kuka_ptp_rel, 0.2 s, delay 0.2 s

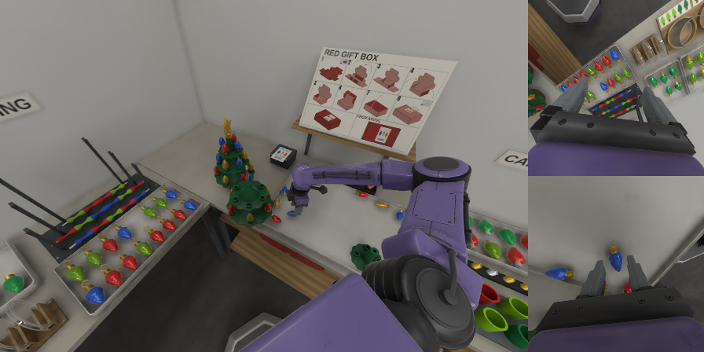R joints 103 73 53 110 -74 -77 -11, 438 -363 61, 0 0 -100, -93 35 0, 40. L joints 168 44 16 89 -10 -110 34, 475 401 424, 0 0 -100, 21 98 0, 94. Torso joints 752. Base. Head -28 46. Camera 121 -38 709, 61 -33 -72, -47 -88 0

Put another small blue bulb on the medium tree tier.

R: PTP_REL {A1 -0.78, A2 -0.71, A3 -0.08, A4 -0.74, A5 -0.38, A6 1.02, A7 -1.33}
